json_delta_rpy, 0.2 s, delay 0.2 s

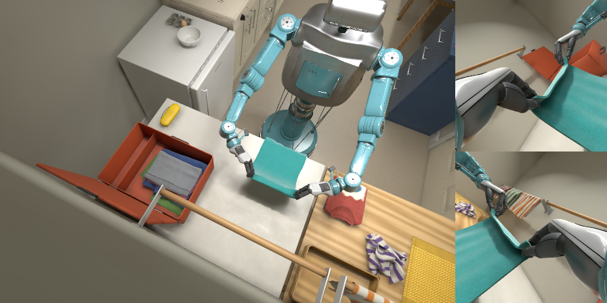R 743 -112 209, 43 52 -73, 47 56 68, 0, tips 20 45 125, 21 59 126, 5 49 125. L 742 113 208, 43 -53 -73, -47 56 -68, 0, tips 16 -40 125, 22 -51 126, 3 -48 124. Base. Camera 1129 -52 1278, -38 -17 -91, -44 90 2

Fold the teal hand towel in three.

{"right": {"position": {"x": 0.5, "y": -0.5, "z": 3.6}}, "left": {"position": {"x": 1.6, "y": 0.4, "z": 2.3}}}
